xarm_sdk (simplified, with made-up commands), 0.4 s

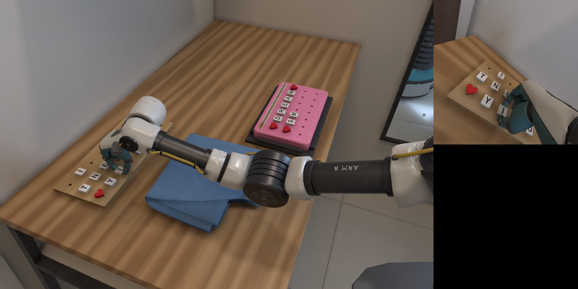R 667 -505 27, 1 0 -100, 92 -40 1, 10, tips 15 28 124, 16 62 125, 6 44 72, -10 40 64, -21 39 58. Base. Camera 419 197 710, -2 -76 -65, -100 2 0
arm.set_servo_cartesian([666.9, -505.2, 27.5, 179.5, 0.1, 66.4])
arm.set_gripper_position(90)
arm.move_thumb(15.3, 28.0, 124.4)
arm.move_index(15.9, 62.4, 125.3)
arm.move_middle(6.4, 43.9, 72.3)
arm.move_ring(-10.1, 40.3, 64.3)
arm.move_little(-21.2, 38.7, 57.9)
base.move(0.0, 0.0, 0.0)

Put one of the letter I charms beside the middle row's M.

arm.set_servo_cartesian([663.2, -507.3, 59.5, 179.4, 0.0, 66.9])
arm.set_gripper_position(0)
arm.move_thumb(15.3, 38.0, 121.6)
arm.move_index(16.7, 52.7, 122.6)
arm.move_middle(6.4, 44.1, 68.5)
arm.move_ring(-10.1, 40.2, 60.0)
arm.move_little(-20.5, 39.6, 54.1)
